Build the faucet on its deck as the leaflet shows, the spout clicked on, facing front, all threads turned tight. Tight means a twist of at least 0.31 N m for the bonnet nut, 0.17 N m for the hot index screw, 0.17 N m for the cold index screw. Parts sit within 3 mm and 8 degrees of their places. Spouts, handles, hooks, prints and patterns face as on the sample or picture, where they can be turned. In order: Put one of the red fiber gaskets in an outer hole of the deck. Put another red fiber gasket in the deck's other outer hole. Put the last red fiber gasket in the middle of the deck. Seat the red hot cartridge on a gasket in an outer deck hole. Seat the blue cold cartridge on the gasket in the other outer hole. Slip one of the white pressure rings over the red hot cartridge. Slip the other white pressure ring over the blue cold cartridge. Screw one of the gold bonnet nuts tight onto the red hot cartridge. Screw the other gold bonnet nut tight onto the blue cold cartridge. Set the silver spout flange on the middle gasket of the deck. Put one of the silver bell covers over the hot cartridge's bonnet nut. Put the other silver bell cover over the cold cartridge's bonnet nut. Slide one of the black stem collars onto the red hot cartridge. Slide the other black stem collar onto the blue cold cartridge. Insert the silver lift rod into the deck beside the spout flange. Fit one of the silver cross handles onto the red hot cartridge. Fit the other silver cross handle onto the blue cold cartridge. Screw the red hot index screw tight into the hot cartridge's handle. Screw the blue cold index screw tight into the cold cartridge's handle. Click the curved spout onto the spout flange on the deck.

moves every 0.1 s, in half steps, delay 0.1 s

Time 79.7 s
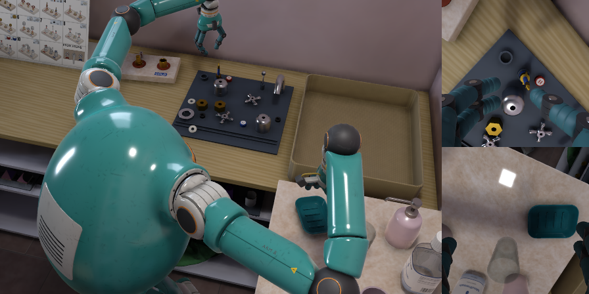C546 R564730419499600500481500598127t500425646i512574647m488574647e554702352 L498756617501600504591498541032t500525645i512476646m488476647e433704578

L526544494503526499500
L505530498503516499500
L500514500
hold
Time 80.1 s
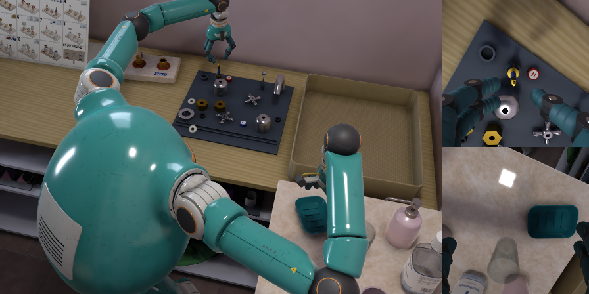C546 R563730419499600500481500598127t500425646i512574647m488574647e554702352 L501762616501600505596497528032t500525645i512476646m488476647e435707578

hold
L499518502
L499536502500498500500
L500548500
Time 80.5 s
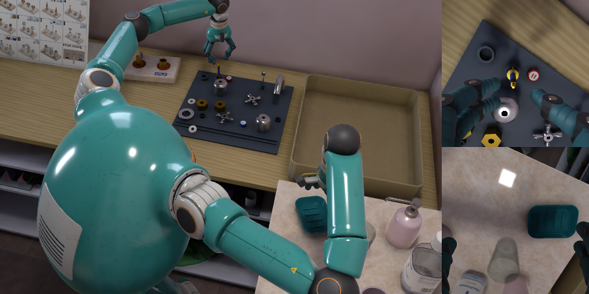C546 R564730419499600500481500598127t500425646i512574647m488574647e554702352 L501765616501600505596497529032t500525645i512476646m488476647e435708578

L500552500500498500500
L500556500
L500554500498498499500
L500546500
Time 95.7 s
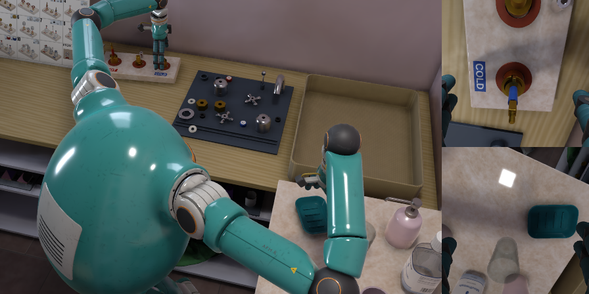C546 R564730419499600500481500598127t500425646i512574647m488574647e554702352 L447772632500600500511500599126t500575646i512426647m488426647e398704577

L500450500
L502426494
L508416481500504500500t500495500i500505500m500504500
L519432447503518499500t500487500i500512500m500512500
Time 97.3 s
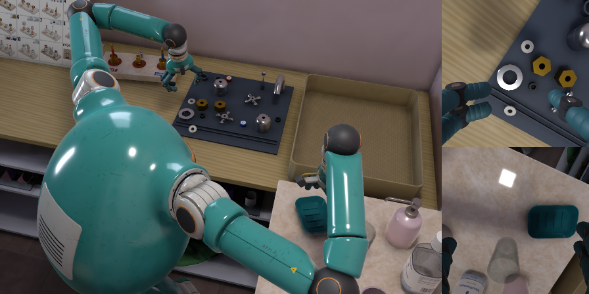C546 R563730419499600500481500598127t500425646i512574647m488574647e554702352 L474760562506597522598491516054t500542642i512472631m488471631e402699577

L528580425513558512500t500488488i500504500m500505500
L519588447513554512500t500489491i500503500m500503500e568564508
L511586468513550512500t500492495m500503500e547556502
L507570483511546509500t500494499e527544498
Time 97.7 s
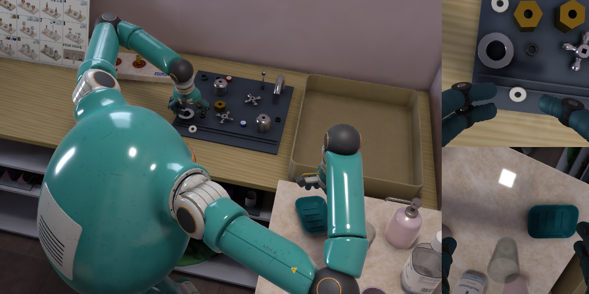C546 R564730419499600500481500598127t500425646i512574647m488574647e554702352 L478775550507596528598499478038t500530630i512475631m488475631e415710579

L502552494510538508500t500505503i500502499m500503499
L498528499506522507500t500498500i500500499m500501500
L500508500i500499500
Li500499500m500499500
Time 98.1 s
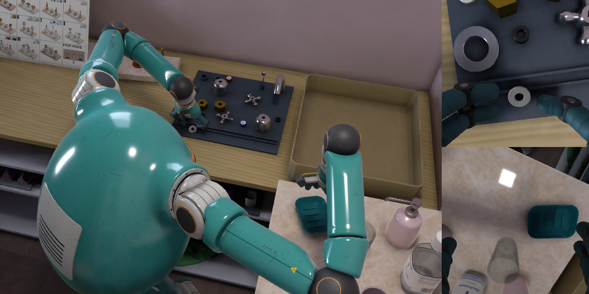C546 R564730419499600500481500598127t500425646i512574647m488574647e554702352 L479785549508594532590507457035t500529631i512476630m488477630e419717579

L500500500
L500502500t500499500
L500510496501500498500
L501518492503500499500
L501522492503500499500
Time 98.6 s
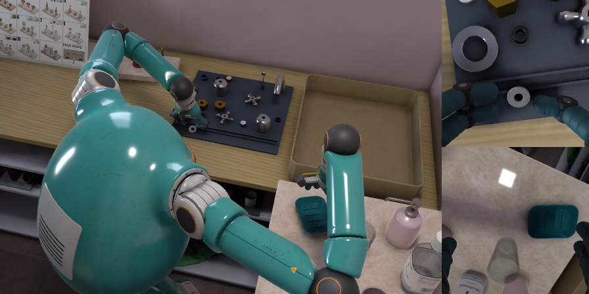C546 R564730419499600500481500598127t500425646i512574647m488574647e554702352 L479786548509594533590506457033t500526630i512476630m488476630e420719579

L503520499
hold
L500504500
hold
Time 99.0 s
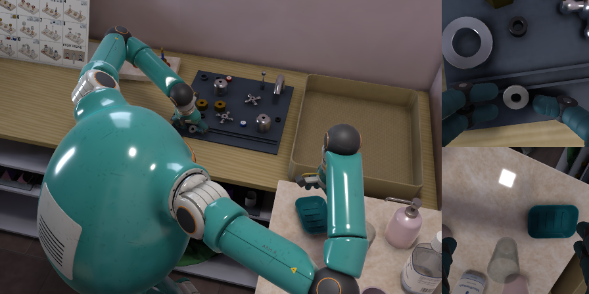C546 R564730419499600500481500598127t500425646i512574647m488574647e554702352 L479789548509594534590506457033t500526630i512476630m488476630e420721579

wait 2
L500502500
L499506502
L499508502
L501506503
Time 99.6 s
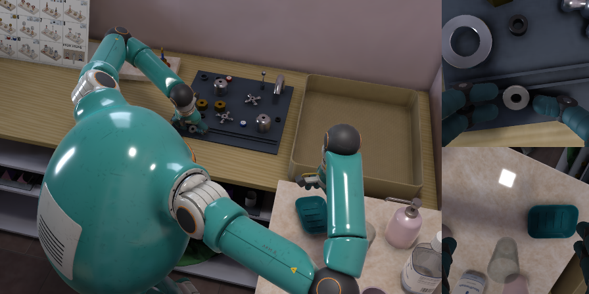C546 R564730419499600500481500598127t500425646i512574647m488574647e554702352 L479790548509594533590506457033t500526630i512476630m488476630e420722578

L502504501
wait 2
Lt500495500i500505501m500505501
L500500500
Li500505500m500505500
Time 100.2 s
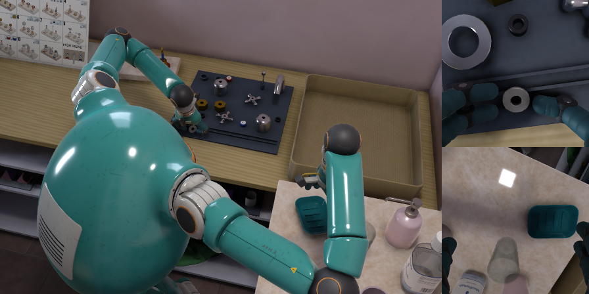C546 R564730419499600500481500598127t500425646i512574647m488574647e554702352 L479791548509594533590507457029t500523630i512477631m488476630e420722578

Lt500497500i500505500m500505500
Li500505500m500505500
Lt500498500i500505500m500505500
Lt500502500i500501500m500505500
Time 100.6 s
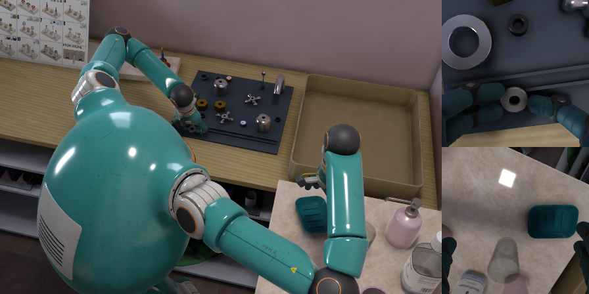C546 R564730419499600500481500598127t500425646i512574647m488574647e554702352 L479791548509594533590507457021t500520630i512483631m488482631e420722578

Lt500501499i500501499m500501500
L500500500t500498498i500502498m500501499
L500496500t500496498i500503498m500501499
L500492500t500496499i500503499m500502499
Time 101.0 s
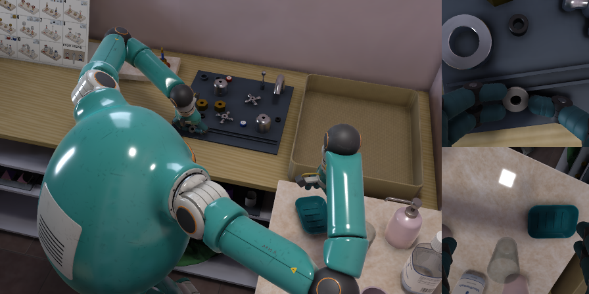C546 R564730419499600500481500598127t500425646i512574647m488574647e554702352 L479790548509594533590506457019t500520629i512484630m488483630e420722578

L502490501
L499482502t500496499i500503499
L499468502m500503499
L493442506i500504499
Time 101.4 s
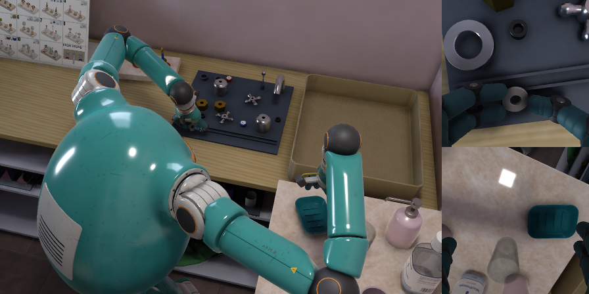C546 R564730419499600500481500598127t500425646i512574647m488574647e554702352 L479786548510594533590506457019t500520630i512484630m488483630e420719579

L487414516497500503500
L472400532495500502500
L456402549493500501500
L440418566490500503500t500495497
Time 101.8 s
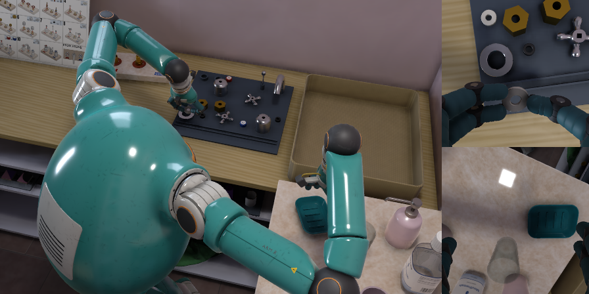C546 R564730419499600500481500598127t500425646i512574647m488574647e554702352 L473766555509595530590506457018t500520630i512485630m488484630e407703579

L429436579490498503500i500503499
L423454587492498503500
L420468590492500503500
L416478593490500503500
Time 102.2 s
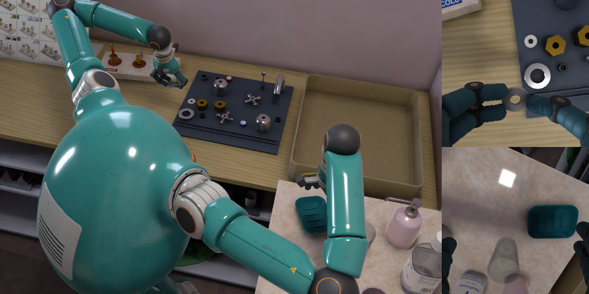C546 R564730419499600500481500598127t500425646i512574647m488574647e554702352 L457755573507597524590504457018t500520630i512485631m488484630e380686566

L416488595490500503500
L416494595490500503500e454472453
L416498595490500503500
L416500595492500503500
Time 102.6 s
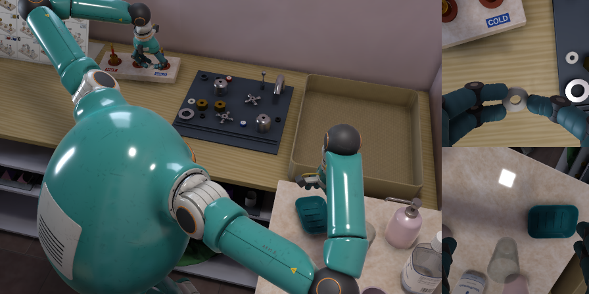C546 R564730419499600500481499598127t500425646i512574647m488574647e554702351 L438753593505599516590502457018t500520630i512485631m488484630e369678555

L414504594491500505500
L416502593490500504500
L416502593492500503500
L416500595492500503500
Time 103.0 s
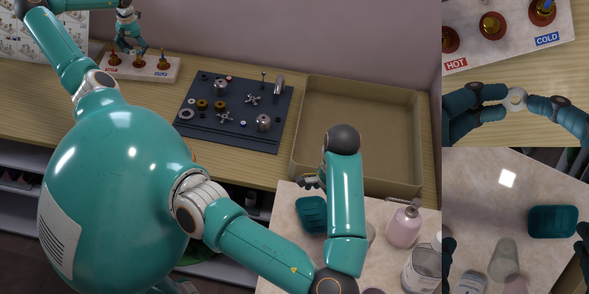C546 R564730419499600500481500598127t500425646i512574647m488574647e554702351 L420753614503600509591501458018t500520630i512485631m488484630e369678555

L416502595492500503500
L422508591495500502500
L427516583495500502500i500504499m500503499
L445528560494500504500t500494497
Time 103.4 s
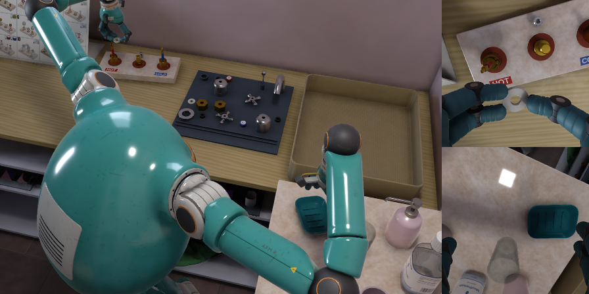C546 R564730419499600500481500598127t500425646i512574647m488574647e554702351 L402755633502600503591499458018t500520630i512485631m488484630e375684563

L471538534494500504500
L488532514
L496514505t500496497i500503499m500502499
hold
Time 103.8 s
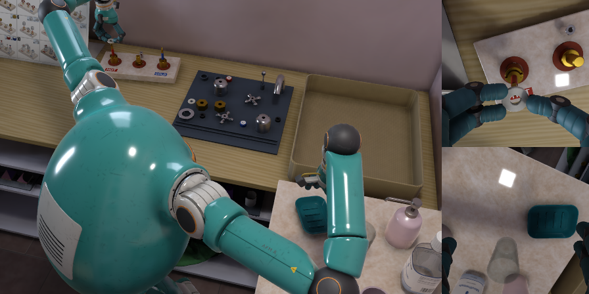C546 R564730419499600500481500598127t500425646i512574647m488574647e554702352 L398761637500600500591500458018t500519630i512485631m488484630e379689567

hold
L500502500
L498510499499498493500
L496516498495498485500
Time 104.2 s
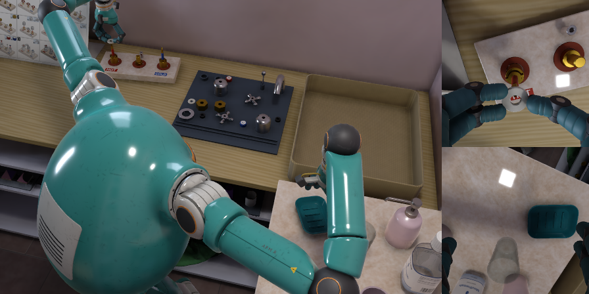C546 R564730419499600500481500598127t500425646i512574647m488574647e554702352 L398762637502600499591498458018t500520630i512485631m488484630e379689567

L498518499497500486500
L500516500
L501510498499500497500
hold
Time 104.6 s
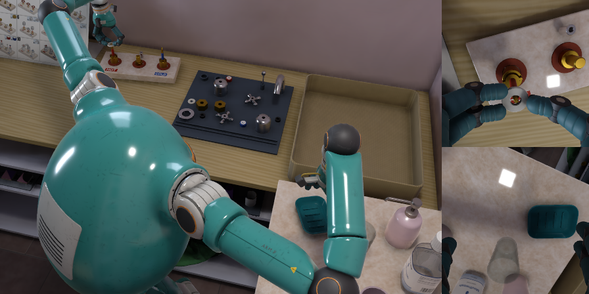C546 R564730419499600500481500598127t500425646i512574647m488574647e554702352 L398765637509600498590491458018t500520629i512485631m488484630e379690567

L500500500
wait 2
L500504500
L500508500
L500512500
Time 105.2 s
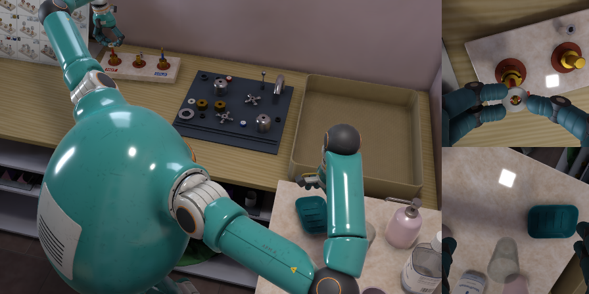C546 R564730419499600500481500598127t500425646i512574647m488574647e554702352 L398765637509600498590491458018t500520629i512485631m488484630e379691567

L500512500
L500510500
L500510500
L500512500
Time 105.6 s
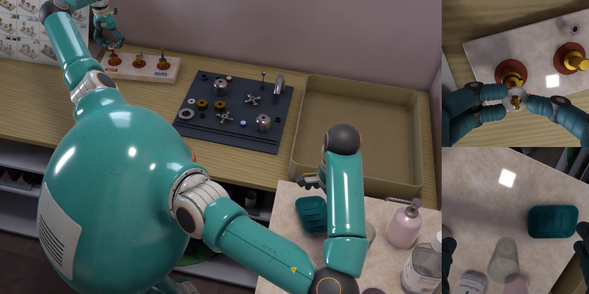C546 R564730419499600500481500598127t500425646i512574647m488574647e554702352 L398768637509600498590491458018t500520629i512485631m488484630e379692567

L499512502
L499510502
L500510500
L500510500
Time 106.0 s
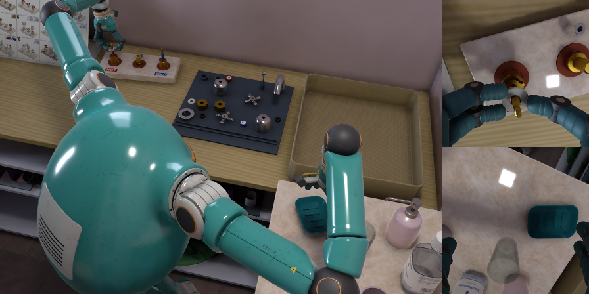C546 R564730419499600500481500598127t500425646i512574647m488574647e554702352 L398770637509600498590491458018t500520629i512485631m488484630e380693568

L500510500
L500510500
L500510500
L500510500
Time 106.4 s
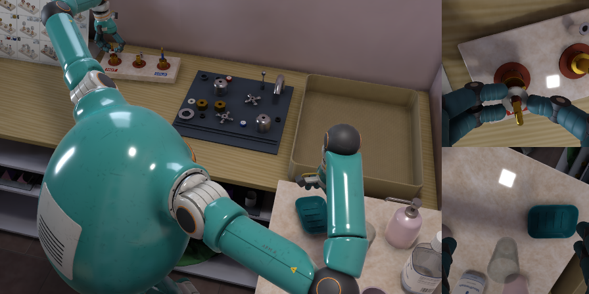C546 R564730419499600500481500598127t500425646i512574647m488574647e554702352 L398772637509600498590491458018t500520629i512485631m488484630e380693568

L500510500
L500512500
L500512500
L500510500
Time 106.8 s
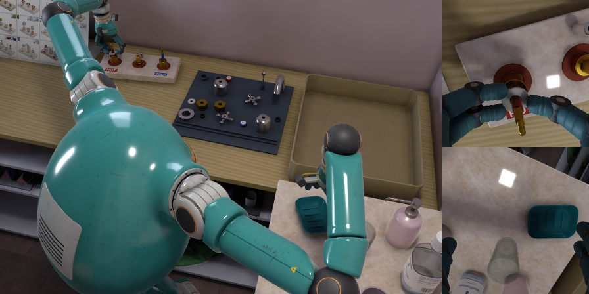C546 R564730419499600500481500598127t500425646i512574647m488574647e554702352 L398775637509600497590491458018t500520629i512485631m488484630e381694569

L500510500
L500510500
L500510500
L500500500t500495498i500504498m500503499
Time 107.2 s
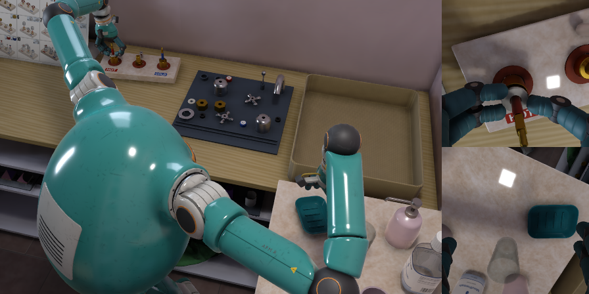C546 R564730419499600500481500598127t500425646i512574647m488574647e554701351 L398776637509600498590491458018t500520629i512485631m488484630e381695569

hold
hold
hold
hold
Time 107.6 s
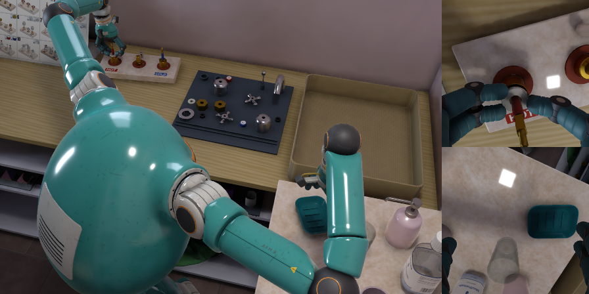C546 R564730419499600500481500598127t500425646i512574647m488574647e554702352 L398776637509600498590491458018t500520629i512485630m488484630e381695569

hold
Lt500497499i500502499m500502500
Lt500499500i500501500m500501500
Lt500501500i500499500m500499500
Lt500503500i500497500m500497500
Lt500504500i500496500m500495500
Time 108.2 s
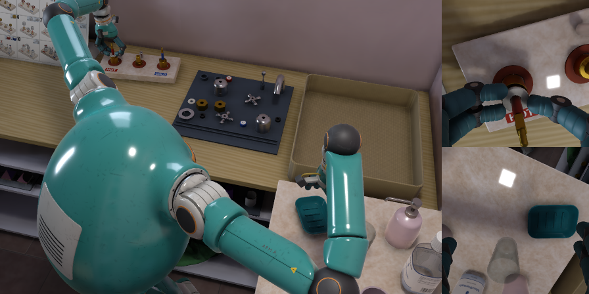C546 R564730419499600500481500598127t500425646i512574647m488574647e554702352 L398776637509600498590491458020t500521630i512484631m488483630e381695569

Lt500504500i500496500
Lt500502500i500495500m500497500
hold
Lt500499500m500499500
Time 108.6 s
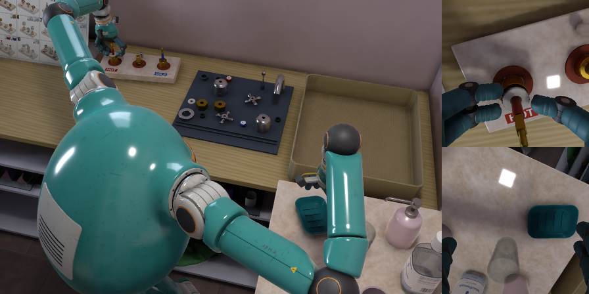C546 R564730419499600500481500598127t500425646i512574647m488574647e554702352 L398776637509600498590491458028t500524630i512479631m488479631e381695569

Lt500499500
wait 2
L500476500
L501450498
L509426493
